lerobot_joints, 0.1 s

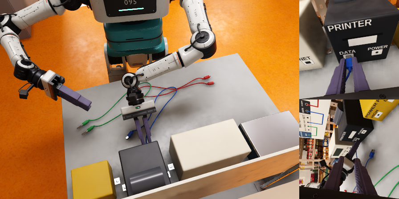R joints 20 75 -25 114 -52 37 32, 489 -197 979, 47 81 -34, -17 -30 -94, 26. L joints 83 5 -109 86 28 -82 -72, 616 8 848, 81 14 -57, 17 -99 -1, 15. Torso joints 320. Base. Camera 945 11 1650, -56 3 -83, 10 99 -3
{"right_j1.pos": 19.7, "right_j2.pos": 74.7, "right_j3.pos": -25.3, "right_j4.pos": 113.8, "right_j5.pos": -52.4, "right_j6.pos": 36.6, "right_j7.pos": 32.1, "right_grip.pos": 20, "left_j1.pos": 82.9, "left_j2.pos": 5.0, "left_j3.pos": -108.7, "left_j4.pos": 86.4, "left_j5.pos": 28.1, "left_j6.pos": -81.8, "left_j7.pos": -72.3, "left_grip.pos": 12, "t1.pos": 319.9, "forward.pos": 0.0, "left.pos": 0.0, "turn_left.pos": 0.0}

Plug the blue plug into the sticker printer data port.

{"right_j1.pos": 20.0, "right_j2.pos": 74.4, "right_j3.pos": -25.5, "right_j4.pos": 113.5, "right_j5.pos": -52.6, "right_j6.pos": 36.9, "right_j7.pos": 32.3, "right_grip.pos": 20, "left_j1.pos": 82.8, "left_j2.pos": 4.8, "left_j3.pos": -108.6, "left_j4.pos": 83.7, "left_j5.pos": 28.0, "left_j6.pos": -79.8, "left_j7.pos": -73.6, "left_grip.pos": 0, "t1.pos": 319.9, "forward.pos": 0.0, "left.pos": 0.0, "turn_left.pos": 0.0}
